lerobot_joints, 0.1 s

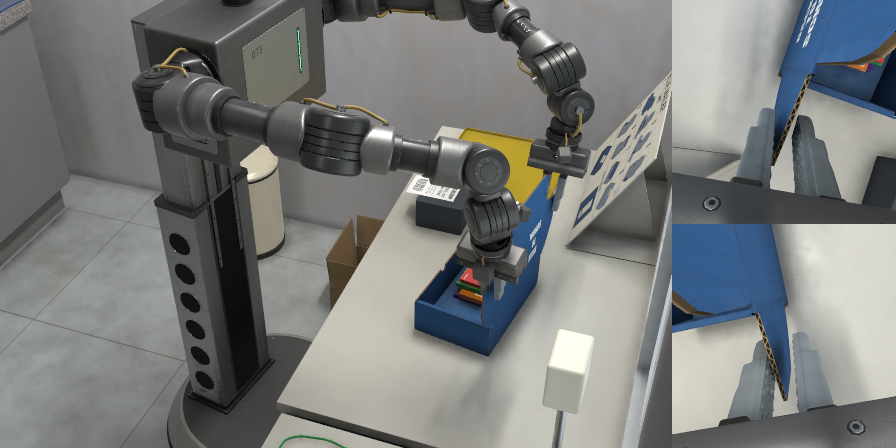R joints 97 9 -119 49 -63 35 -133, 672 -148 191, -4 24 -97, 100 0 -4, 15. L joints 98 12 -118 56 -61 31 -124, 667 154 191, -1 -24 -97, -99 -11 4, 15. Torso joints 817. Base. Camera 1109 -1316 1252, -44 67 -59, 85 52 -4
{"right_j1.pos": 97.1, "right_j2.pos": 8.9, "right_j3.pos": -118.9, "right_j4.pos": 49.1, "right_j5.pos": -63.4, "right_j6.pos": 34.8, "right_j7.pos": -132.9, "right_grip.pos": 14, "left_j1.pos": 97.8, "left_j2.pos": 12.1, "left_j3.pos": -117.6, "left_j4.pos": 55.7, "left_j5.pos": -61.5, "left_j6.pos": 30.6, "left_j7.pos": -123.7, "left_grip.pos": 14, "t1.pos": 817.3, "forward.pos": 0.0, "left.pos": 0.0, "turn_left.pos": 0.0}

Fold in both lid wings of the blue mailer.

{"right_j1.pos": 96.0, "right_j2.pos": 8.7, "right_j3.pos": -119.2, "right_j4.pos": 48.3, "right_j5.pos": -62.5, "right_j6.pos": 34.7, "right_j7.pos": -133.1, "right_grip.pos": 0, "left_j1.pos": 96.9, "left_j2.pos": 11.8, "left_j3.pos": -118.1, "left_j4.pos": 54.7, "left_j5.pos": -60.8, "left_j6.pos": 30.7, "left_j7.pos": -124.2, "left_grip.pos": 0, "t1.pos": 817.4, "forward.pos": -0.1, "left.pos": 0.0, "turn_left.pos": 0.0}
